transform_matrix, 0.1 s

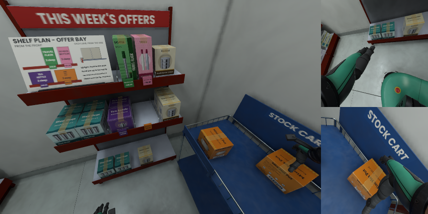R 363 -651 890, 1 1 -100, 64 -77 0, 96, tips 15 -36 106, 21 130 106, 4 130 108, -13 131 104, -31 125 83. L 167 259 622, -4 -32 -95, -65 -71 27, 29, tips 56 -104 75, 26 -143 97, 4 -153 102, -18 -145 97, -40 -123 85. Base. Head 0 36. Camera 101 0 1426, 79 0 -61, 0 -100 0
right matrix: 0.767 0.641 0.006 0.363 0.641 -0.767 0.008 -0.651 0.010 -0.002 -1.000 0.890; gripper: 0.096; thumb: 0.015 -0.036 0.106; index: 0.021 0.130 0.106; middle: 0.004 0.130 0.108; ring: -0.013 0.131 0.104; little: -0.031 0.125 0.083
left matrix: 0.758 -0.651 -0.043 0.167 -0.628 -0.710 -0.318 0.259 0.177 0.268 -0.947 0.622; gripper: 0.029; thumb: 0.056 -0.104 0.075; index: 0.026 -0.143 0.097; middle: 0.004 -0.153 0.102; ring: -0.018 -0.145 0.097; little: -0.040 -0.123 0.085
base: 0.000 0.000 0.000
head: 0.001 0.627

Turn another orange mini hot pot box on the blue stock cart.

right matrix: 0.863 0.506 0.008 0.372 0.506 -0.863 0.006 -0.664 0.010 -0.002 -1.000 0.880; index: 0.021 0.131 0.107; middle: 0.004 0.131 0.109
left matrix: 0.758 -0.651 -0.043 0.167 -0.628 -0.710 -0.319 0.259 0.177 0.268 -0.947 0.622; ring: -0.018 -0.144 0.098; little: -0.040 -0.122 0.086
